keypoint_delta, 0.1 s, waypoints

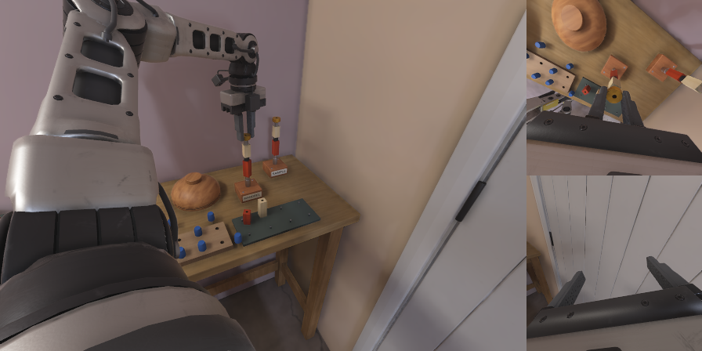R 460 85 -228, 56 18 81, 79 -43 -44, 110. L -49 255 594, 0 100 0, 74 0 67, 26. Base. Head 55 33. Camera 466, 0 55 84, 100 0 0

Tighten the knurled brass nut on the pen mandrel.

R500500500 L500500500495500494504500503 B500500500 E498500
